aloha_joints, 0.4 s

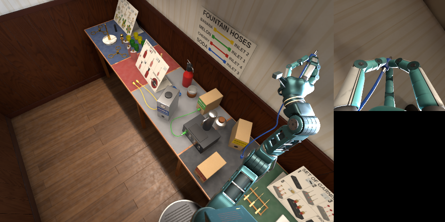R joints 70 106 66 45 -82 46, 380 -526 937, 46 -78 43, -85 -25 45, 10, tips 0 -16 151, 5 3 147, -15 8 151. Torso joints 714. Base. Camera 178 145 1374, 46 -24 -86, -44 -90 2
[1.219, 1.848, 1.160, 0.781, -1.439, 0.804, 0.07, 0.000, -0.016, 0.151, 0.005, 0.003, 0.147, -0.015, 0.008, 0.151, 0.714, 0.000, 0.000, 0.000]

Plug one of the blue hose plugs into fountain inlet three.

[1.212, 1.868, 1.135, 0.778, -1.425, 0.796, 0.00, -0.001, 0.007, 0.137, -0.006, -0.003, 0.140, 0.012, -0.014, 0.128, 0.714, 0.000, 0.000, 0.000]
